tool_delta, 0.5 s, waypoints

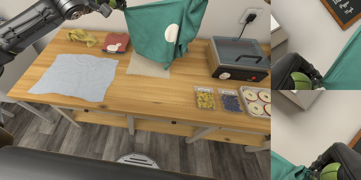R 239 167 498, -10 77 63, -12 -64 76, 0, tips 15 42 125, 23 53 126, 3 48 125, -13 47 121, -28 49 110. L -54 234 543, 36 76 54, -40 65 -65, 0, tips 17 -45 125, 21 -57 127, 4 -46 125, -12 -47 122, -28 -49 110. Base. Head 8 56. Camera 1425, 0 83 55, 100 0 0

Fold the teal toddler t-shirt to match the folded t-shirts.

R496501500500499500500t507543472i495472486m503487492r500500500l500501500 L497502501499499500500t505458472i498530486m501511493r500499500l500500500 B500500500 E499500
